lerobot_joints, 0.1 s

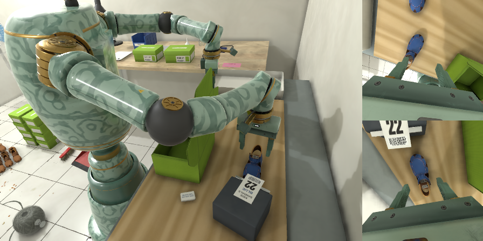R joints 76 46 -79 79 107 -100 13, 543 -313 112, 0 1 -100, -77 64 0, 70. L joints 90 14 -89 81 118 -108 83, 507 35 181, 0 1 -100, -33 -95 -1, 70. Torso joints 340. Base. Camera 276 -792 597, 8 82 -57, 98 -16 -10
{"right_j1.pos": 76.0, "right_j2.pos": 45.8, "right_j3.pos": -78.8, "right_j4.pos": 79.4, "right_j5.pos": 107.5, "right_j6.pos": -99.9, "right_j7.pos": 13.2, "right_grip.pos": 64, "left_j1.pos": 90.0, "left_j2.pos": 13.7, "left_j3.pos": -89.5, "left_j4.pos": 81.1, "left_j5.pos": 117.8, "left_j6.pos": -107.5, "left_j7.pos": 82.8, "left_grip.pos": 64, "t1.pos": 339.7, "forward.pos": 0.0, "left.pos": 0.0, "turn_left.pos": 0.0}

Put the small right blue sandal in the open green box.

{"right_j1.pos": 75.3, "right_j2.pos": 45.5, "right_j3.pos": -78.6, "right_j4.pos": 78.6, "right_j5.pos": 106.8, "right_j6.pos": -99.3, "right_j7.pos": 11.5, "right_grip.pos": 64, "left_j1.pos": 90.0, "left_j2.pos": 13.7, "left_j3.pos": -89.5, "left_j4.pos": 81.1, "left_j5.pos": 117.9, "left_j6.pos": -107.5, "left_j7.pos": 82.8, "left_grip.pos": 64, "t1.pos": 339.7, "forward.pos": 0.1, "left.pos": -0.1, "turn_left.pos": 0.0}
